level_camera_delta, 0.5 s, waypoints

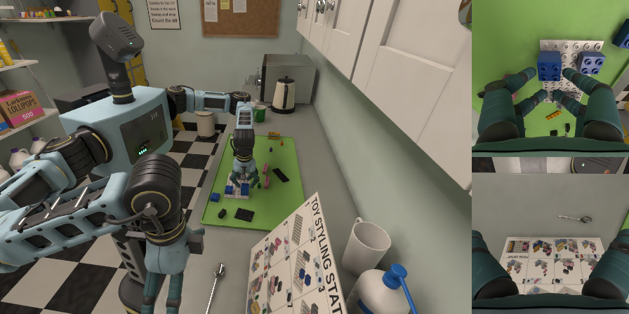R -105 414 223, 0 100 0, 12 0 99, 112, tips 19 -95 113, 19 94 113, -19 94 113, -19 -94 113. L 36 580 699, 4 98 17, -99 2 10, 36, tips 18 25 130, 19 -28 131, -19 -12 127, -19 11 128. Base. Camera 636, 0 55 83, 100 0 0

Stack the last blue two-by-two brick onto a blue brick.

R500500500500500500500i500500500m500500500r500500500 L461466487500452501507t500505501i500498500m500483504r500518503 B500500500
